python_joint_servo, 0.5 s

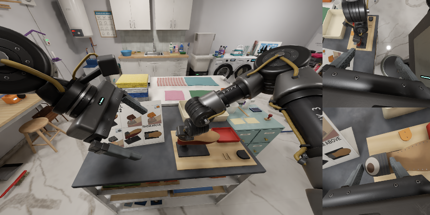R joints 112 16 -126 124 -60 -27 12, 530 -154 172, 51 1 -86, 2 -100 0, 72. L joints 119 34 -59 142 -62 22 -54, 314 41 465, 11 -65 -75, -98 6 -20, 110. Torso joints 814. Base. Camera 137 -4 664, 80 -4 -60, -5 -100 0
right.servo_j([1.961, 0.279, -2.200, 2.158, -1.050, -0.475, 0.209])
right.gripper.move(0.072)
left.servo_j([2.074, 0.590, -1.038, 2.474, -1.075, 0.387, -0.935])
left.gripper.move(0.110)
torso.move(0.814)
base.move(0.000, 0.000, 0.000)

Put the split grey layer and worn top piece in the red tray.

right.servo_j([1.964, 0.279, -2.195, 2.154, -1.050, -0.462, 0.205])
right.gripper.move(0.033)
